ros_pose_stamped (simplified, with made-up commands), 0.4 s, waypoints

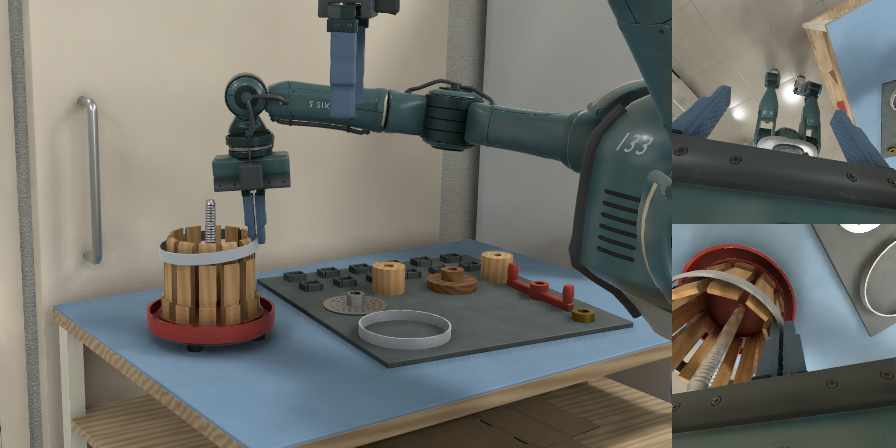R 569 -396 155, -7 -1 -100, -99 -13 7, 2. L 398 125 415, 0 0 -100, 0 -100 0, 110. Base. Camera 326 1071 508, 8 -97 -22, -100 -9 2
right_pose: {position: {x: 0.5688, y: -0.3965, z: 0.1553}, orientation: {x: 0.752, y: -0.658, z: -0.025, w: 0.027}}
right_gripper: {position: 0.0020}
left_pose: {position: {x: 0.3976, y: 0.1250, z: 0.4146}, orientation: {x: 1.000, y: 0.000, z: 0.000, w: 0.000}}
left_gripper: {position: 0.1100}
base: {forward: 0.0000, left: 0.0000, turn_left: 0.000}

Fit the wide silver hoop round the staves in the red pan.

right_pose: {position: {x: 0.5646, y: -0.3971, z: 0.1478}, orientation: {x: 0.752, y: -0.658, z: -0.019, w: 0.020}}
right_gripper: {position: 0.0000}
left_pose: {position: {x: 0.3974, y: 0.1251, z: 0.4147}, orientation: {x: 1.000, y: 0.000, z: 0.000, w: 0.000}}
